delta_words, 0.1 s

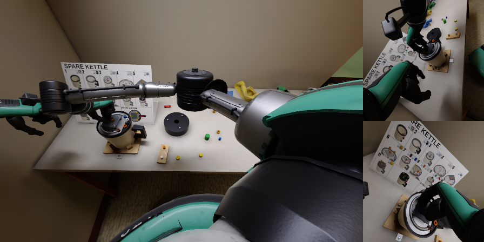R -296 398 332, 0 100 0, 3 0 100, 7, tips 12 35 123, 24 58 125, 6 56 125, -10 43 56, -22 42 51. L -447 370 257, -1 100 0, -75 0 -66, 22, tips 15 -21 124, 15 -73 125, 6 -43 74, -10 -40 66, -21 -39 60. Base. Head -32 48. Camera 567, 2 77 63, 100 -3 0

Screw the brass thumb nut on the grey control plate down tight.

R up 1 cw 3 close 7t508530486i497486494m500485492r500500500l501500500 L right 0 open 1t500500500i500501500m500500500r500500499l500499499 B500500500
